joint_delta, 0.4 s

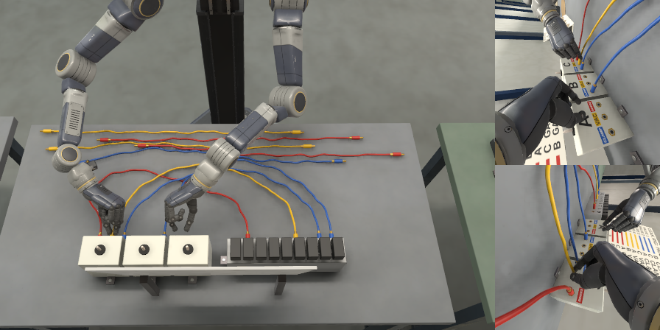R joints 56 58 -76 59 111 -45 -130, 667 -298 56, 78 -2 -63, 5 100 4, 0, tips 15 38 125, 17 55 127, 6 44 65, -10 42 58, -22 41 53. L joints -3 53 -41 58 44 -44 -73, 679 -95 114, 73 -3 -68, 0 100 -4, 7, tips 15 -31 124, 15 -63 126, 6 -44 74, -9 -40 66, -21 -39 59. Torso joints 608. Base. Camera 1076 81 1202, -47 1 -88, 1 100 0

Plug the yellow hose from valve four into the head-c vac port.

R500500500500500500500507t500493500i498508499m500499508r500498508l500498506 L500500500500500500500501t500501500i499499500m500501499r500500500l500500500 B500500500
